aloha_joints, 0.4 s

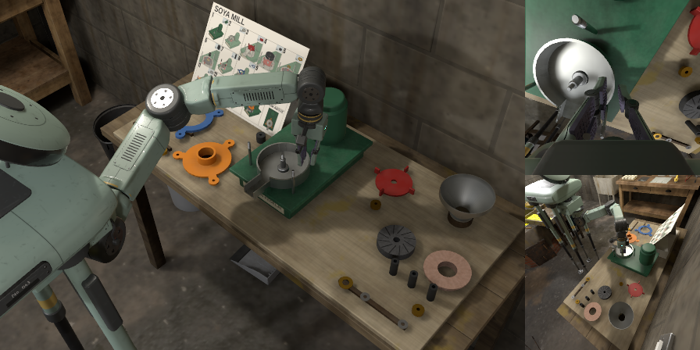R joints -16 109 88 73 72 99 104, 772 -223 158, -1 3 -100, 30 -95 -3, 18. Torso joints 588. Base. Camera -175 -863 1285, 53 45 -72, 61 -79 -5
[-0.271, 1.906, 1.536, 1.270, 1.263, 1.733, 1.810, 0.15, 0.588, 0.000, 0.000, 0.000]

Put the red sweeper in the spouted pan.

[-0.268, 1.906, 1.537, 1.268, 1.263, 1.733, 1.810, 0.15, 0.588, 0.015, -0.025, 0.000]
